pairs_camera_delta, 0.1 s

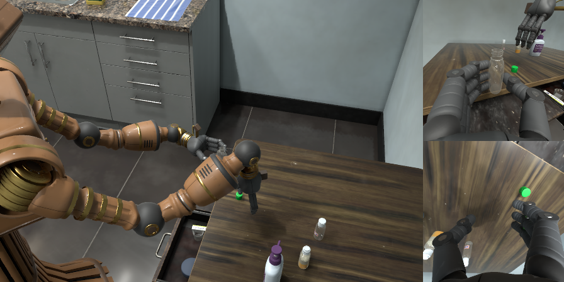R 126 192 1401, 9 67 74, -18 -71 67, 67, tips 0 -43 145, 23 42 147, 0 42 147, -23 42 147. L 36 60 1610, 81 39 -45, -59 55 -59, 19, tips 0 23 144, 23 -14 147, 0 -14 146, -23 -12 146. Camera 1931, -1 -74 -67

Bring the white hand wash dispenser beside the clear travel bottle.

R: position x=+6 y=+6 z=-25 rotation rx=+1.9 ry=+11.7 rz=+10.1 grip=+1 thumb thumb_x=+0 thumb_y=-1 thumb_z=+0 index index_x=+0 index_y=+0 index_z=+0 middle middle_x=+0 middle_y=+0 middle_z=+0 ring ring_x=+0 ring_y=+0 ring_z=+0 | L: position x=+2 y=+0 z=+0 rotation rx=+0.0 ry=+0.1 rz=+0.1 grip=-15 thumb thumb_x=+0 thumb_y=-29 thumb_z=-14 index index_x=+0 index_y=+16 index_z=-7 middle middle_x=+0 middle_y=+19 middle_z=-8 ring ring_x=+0 ring_y=+17 ring_z=-8
